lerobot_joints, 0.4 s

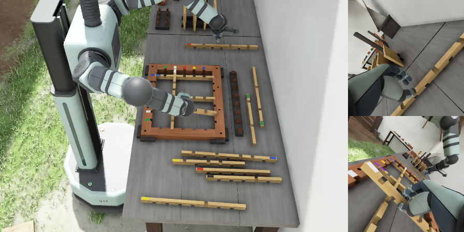R joints 128 42 18 117 -7 -29 -96, 389 -131 60, -12 21 -97, 10 97 20, 7, tips 11 30 104, 20 49 105, 5 50 105, -9 36 47. L joints 112 6 17 66 65 -24 49, 575 350 55, 0 2 -100, -1 -100 -2, 17, tips 12 -25 104, 20 -55 105, 6 -54 105, -8 -34 55. Torso joints 637. Base. Camera 397 -1126 1160, -2 65 -76, 100 4 1
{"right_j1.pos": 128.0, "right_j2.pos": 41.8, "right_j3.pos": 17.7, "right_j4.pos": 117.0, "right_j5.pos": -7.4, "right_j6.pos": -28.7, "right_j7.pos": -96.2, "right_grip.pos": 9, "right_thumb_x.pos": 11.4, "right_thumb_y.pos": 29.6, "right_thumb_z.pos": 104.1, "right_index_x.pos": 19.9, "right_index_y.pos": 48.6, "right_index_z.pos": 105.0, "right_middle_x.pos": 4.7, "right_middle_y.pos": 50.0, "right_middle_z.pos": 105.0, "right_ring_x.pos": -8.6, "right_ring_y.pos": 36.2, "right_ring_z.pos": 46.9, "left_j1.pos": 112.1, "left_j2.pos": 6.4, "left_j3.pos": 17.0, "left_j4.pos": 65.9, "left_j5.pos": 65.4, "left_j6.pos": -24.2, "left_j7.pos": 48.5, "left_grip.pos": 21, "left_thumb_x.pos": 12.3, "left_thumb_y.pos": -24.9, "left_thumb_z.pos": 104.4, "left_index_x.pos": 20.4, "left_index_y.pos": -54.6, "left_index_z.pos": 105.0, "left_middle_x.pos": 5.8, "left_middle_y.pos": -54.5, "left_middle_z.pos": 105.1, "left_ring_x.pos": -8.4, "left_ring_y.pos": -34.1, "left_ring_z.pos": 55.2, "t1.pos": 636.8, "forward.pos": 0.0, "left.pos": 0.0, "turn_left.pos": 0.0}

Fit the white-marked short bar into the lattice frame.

{"right_j1.pos": 126.7, "right_j2.pos": 41.5, "right_j3.pos": 17.3, "right_j4.pos": 119.6, "right_j5.pos": -7.1, "right_j6.pos": -22.2, "right_j7.pos": -104.8, "right_grip.pos": 0, "right_thumb_x.pos": 14.2, "right_thumb_y.pos": 45.4, "right_thumb_z.pos": 98.2, "right_index_x.pos": 18.5, "right_index_y.pos": 41.1, "right_index_z.pos": 102.3, "right_middle_x.pos": 4.4, "right_middle_y.pos": 42.6, "right_middle_z.pos": 101.8, "right_ring_x.pos": -8.6, "right_ring_y.pos": 36.3, "right_ring_z.pos": 46.8, "left_j1.pos": 112.1, "left_j2.pos": 6.4, "left_j3.pos": 17.0, "left_j4.pos": 65.9, "left_j5.pos": 65.3, "left_j6.pos": -24.2, "left_j7.pos": 48.5, "left_grip.pos": 21, "left_thumb_x.pos": 12.5, "left_thumb_y.pos": -24.6, "left_thumb_z.pos": 104.4, "left_index_x.pos": 20.4, "left_index_y.pos": -54.6, "left_index_z.pos": 105.0, "left_middle_x.pos": 5.8, "left_middle_y.pos": -54.7, "left_middle_z.pos": 104.4, "left_ring_x.pos": -8.5, "left_ring_y.pos": -34.1, "left_ring_z.pos": 55.3, "t1.pos": 636.8, "forward.pos": -0.1, "left.pos": 0.0, "turn_left.pos": 0.0}
